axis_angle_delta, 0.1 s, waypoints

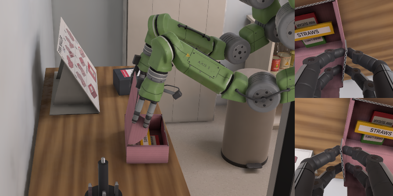R 486 -102 158, 28 -1 -96, -19 98 -6, 0, tips 19 -10 147, 18 4 146, -18 8 147, -18 -6 146. L 489 106 159, 27 0 -96, 22 97 6, 0, tips 19 9 146, 18 -5 145, -18 -9 146, -18 5 147. Base. Camera 595 1362 866, -9 -89 -45, -100 8 3

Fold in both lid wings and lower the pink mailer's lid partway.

right position: -1.3 0.8 -0.7; rotation: 0.31 -0.53 -0.79 15.2; gripper: 0.1; thumb: 0.0 1.4 -0.6; index: 0.0 -1.6 -0.8; middle: 0.0 -1.6 -0.8; ring: 0.0 1.5 -0.8
left position: -1.3 -0.8 -0.7; rotation: -0.32 -0.54 0.78 14.8; thumb: 0.0 -1.1 -0.5; index: 0.0 1.3 -0.6; middle: 0.0 1.5 -0.7; ring: 0.0 -1.8 -1.0
base: 0.0 0.0 0.0
